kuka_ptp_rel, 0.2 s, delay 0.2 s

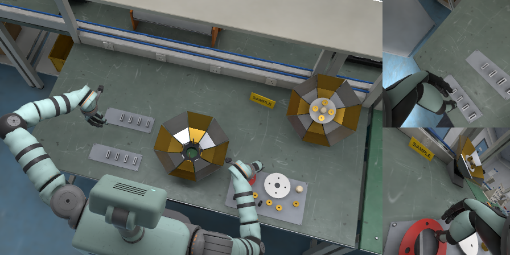R joints 12 28 -18 102 28 -104 100, 449 -323 44, 0 0 -100, 71 -70 0, 26, tips 13 20 104, 17 58 105, 3 59 105. L joints 96 80 -111 104 -97 78 -70, 429 321 217, -1 -59 -80, 15 -80 59, 16, tips 13 -25 105, 20 -54 105, 6 -54 106. Torso joints 336. Base. Camera -142 -235 1718, 39 12 -91, 27 -96 -1

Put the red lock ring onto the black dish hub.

R: PTP_REL {A1 0.00, A2 0.02, A3 -0.39, A4 -0.81, A5 -0.56, A6 1.05, A7 -0.02}
R: GRIP(25.5)
L: GRIP(16.7)
